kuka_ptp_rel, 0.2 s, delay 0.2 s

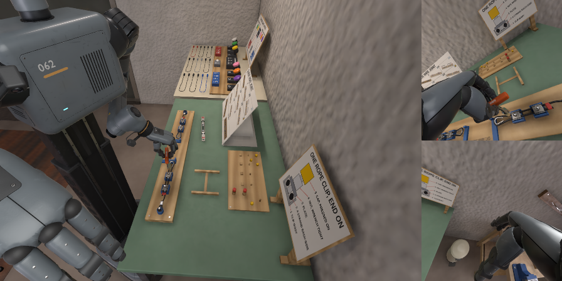R joints 27 50 8 138 55 -115 40, 477 -284 532, 0 0 -100, 100 0 0, 96, tips 17 -13 122, 29 106 123, 6 107 125, -18 107 121. L joints -41 24 -55 130 -54 -83 89, 241 141 160, 1 1 -100, -78 -63 -1, 9, tips 16 -33 123, 24 -58 125, 6 -59 124, -13 -42 57. Torso joints 863. Base. Camera 671 -299 794, -34 65 -68, 88 47 2

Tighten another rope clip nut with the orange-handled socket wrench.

L: PTP_REL {A1 0.06, A2 -0.25, A3 -0.09, A4 -0.26, A5 0.04, A6 -0.02, A7 0.08}
L: GRIP(0.0)
